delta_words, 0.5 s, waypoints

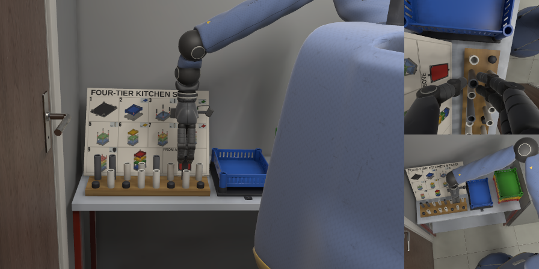R -29 538 1405, 1 100 -6, 10 -6 -99, 18, tips 0 -21 177, 15 19 178, -15 20 178. Camera 641, 2 31 95, 100 -5 0

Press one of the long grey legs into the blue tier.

R down 7 tipaway 0 close 18t500508498i500492499m500494499
